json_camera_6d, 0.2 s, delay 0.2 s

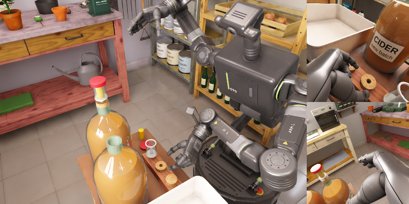R -34 -271 909, -26 94 -24, -95 -21 22, 96, tips 15 -12 123, 21 106 124, 4 106 125, -13 107 122, -28 104 102. L 65 224 906, -75 53 40, 0 -59 80, 36, tips 15 -12 124, 15 -81 125, 6 -44 74, -10 -40 66, -22 -39 60. Camera 800, -4 -80 -59
{"right": {"position": [-0.034, -0.271, 0.909], "rotation": [-0.155, -0.282, -0.947, -0.953, -0.211, 0.219], "gripper": 0.096, "thumb": [0.015, -0.012, 0.123], "index": [0.021, 0.106, 0.124], "middle": [0.004, 0.106, 0.125], "ring": [-0.013, 0.107, 0.122], "little": [-0.028, 0.104, 0.102]}, "left": {"position": [0.065, 0.224, 0.906], "rotation": [-0.663, -0.603, -0.444, 0.002, -0.594, 0.804], "gripper": 0.036, "thumb": [0.015, -0.012, 0.124], "index": [0.015, -0.081, 0.125], "middle": [0.006, -0.044, 0.074], "ring": [-0.010, -0.040, 0.066], "little": [-0.022, -0.039, 0.060]}}

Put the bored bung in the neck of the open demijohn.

{"right": {"position": [-0.034, -0.271, 0.909], "rotation": [-0.154, -0.283, -0.947, -0.953, -0.212, 0.218], "gripper": 0.096, "thumb": [0.015, -0.012, 0.123], "index": [0.021, 0.106, 0.124], "middle": [0.004, 0.106, 0.125], "ring": [-0.013, 0.107, 0.122], "little": [-0.028, 0.104, 0.102]}, "left": {"position": [0.039, 0.245, 0.922], "rotation": [-0.663, -0.603, -0.443, 0.002, -0.594, 0.804], "gripper": 0.036, "thumb": [0.015, -0.011, 0.124], "index": [0.015, -0.082, 0.125], "middle": [0.006, -0.044, 0.074], "ring": [-0.010, -0.040, 0.066], "little": [-0.021, -0.039, 0.060]}}
